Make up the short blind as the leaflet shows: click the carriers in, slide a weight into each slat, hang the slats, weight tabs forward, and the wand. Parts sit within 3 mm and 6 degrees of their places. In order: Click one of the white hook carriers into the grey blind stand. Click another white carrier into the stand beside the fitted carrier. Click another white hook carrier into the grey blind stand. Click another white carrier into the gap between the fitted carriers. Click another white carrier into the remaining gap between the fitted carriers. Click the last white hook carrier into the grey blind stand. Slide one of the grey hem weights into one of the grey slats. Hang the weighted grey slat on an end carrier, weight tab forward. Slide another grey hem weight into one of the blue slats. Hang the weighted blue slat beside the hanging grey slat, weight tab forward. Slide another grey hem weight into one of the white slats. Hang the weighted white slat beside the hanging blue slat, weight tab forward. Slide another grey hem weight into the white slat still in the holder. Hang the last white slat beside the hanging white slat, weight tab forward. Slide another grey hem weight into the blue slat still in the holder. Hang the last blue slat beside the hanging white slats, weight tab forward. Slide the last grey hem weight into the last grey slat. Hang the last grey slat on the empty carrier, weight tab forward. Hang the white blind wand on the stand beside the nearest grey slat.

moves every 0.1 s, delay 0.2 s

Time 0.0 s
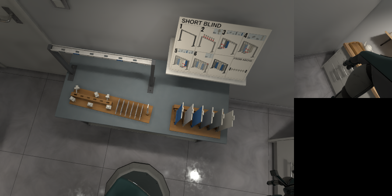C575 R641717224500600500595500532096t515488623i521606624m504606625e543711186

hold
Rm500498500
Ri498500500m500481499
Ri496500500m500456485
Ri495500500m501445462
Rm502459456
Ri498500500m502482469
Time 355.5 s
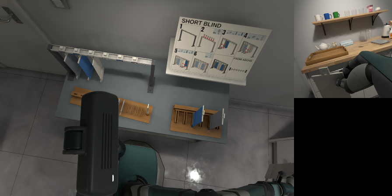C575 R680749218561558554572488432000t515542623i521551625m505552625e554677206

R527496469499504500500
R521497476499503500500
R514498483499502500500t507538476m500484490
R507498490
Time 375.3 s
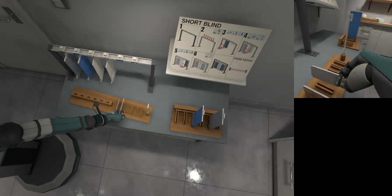C575 R462807310515584552597496477000t515542624i520554625m505553625e367703263

hold
hold
R490501494
R479503486500501499500
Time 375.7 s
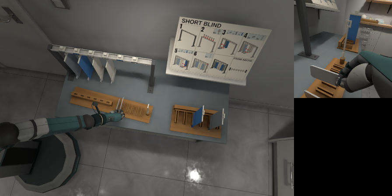C575 R462804309515584552597497477000t516542624i521554625m507553625e366702263

R466505478501501498500
R456509472501501497500
R449511469500501496500
R445512468500501496500
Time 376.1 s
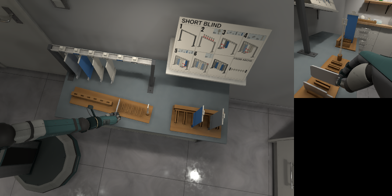C575 R452806302518583552597495476000t516542624i521554625m507553625e364694260

R446513470500502497500
R449513473500501497500
R455512477500501498500t505541474i498472484m499483490
R463510482500501498500
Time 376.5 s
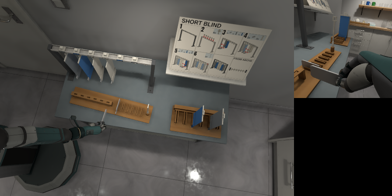C575 R432810290523582552596489474000t516542624i521554625m507553625e362689257

R473507487
R482505492500500499500m502485491
R491503496
hold
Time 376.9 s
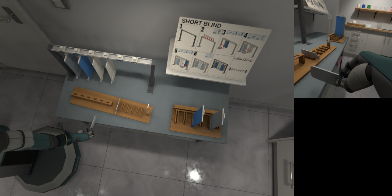C575 R415814281527581552595486472000t515542624i521554625m503553625e363690256

hold
hold
hold
B503500500
B510500500
